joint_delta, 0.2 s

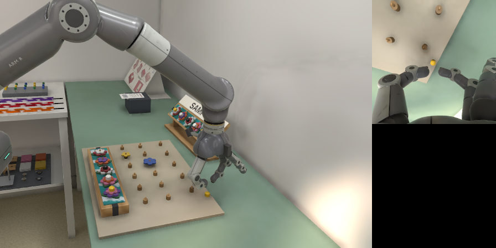R joints -7 48 2 76 -18 63 -44, 725 97 55, 3 2 -100, 82 57 4, 19, tips 0 -23 158, 30 122 159, 0 20 161, -30 125 157. Torso joints 707. Base. Camera 512 -727 585, 14 92 -38, 99 -13 7

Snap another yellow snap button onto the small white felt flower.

R500513501501504484506499t500501500i500503497m500500500r500501500 B500500500
